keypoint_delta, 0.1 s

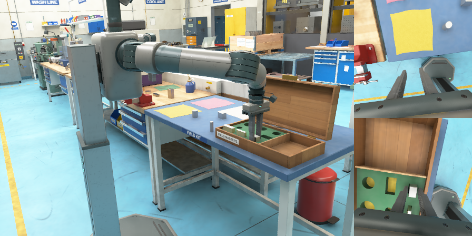R 337 505 1272, 0 100 -1, -84 -1 -54, 33. L -181 318 1922, 0 100 0, 54 0 -84, 41. Base. Camera 566, -2 30 96, 100 5 0

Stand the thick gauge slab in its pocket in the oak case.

R500478500499500501499500501 L500500500
